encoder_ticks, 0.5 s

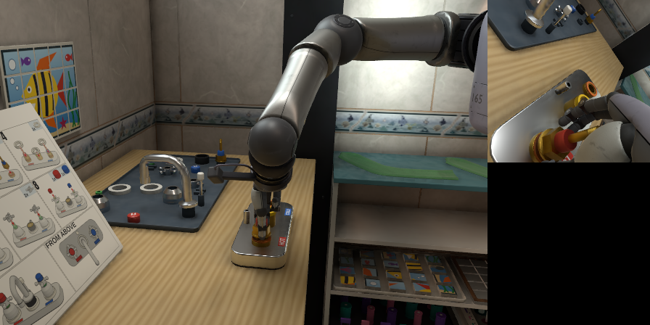R joints 94 -2 55 64 98 96 -18, 501 -11 60, 0 0 -100, -17 -99 0, 40, tips 13 13 105, 21 66 106, 5 65 105, -9 35 50. Torso joints 825. Base. Camera 623 706 396, -12 -95 -29, -99 12 1
3116,2024,2675,2779,3168,3137,1846,40,13,13,105,21,66,106,5,65,105,-9,35,50,825,0,0,2048

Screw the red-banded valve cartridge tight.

3277,2166,2556,3229,2749,2779,1478,42,13,12,105,20,66,106,5,66,105,-9,34,55,825,0,0,2048
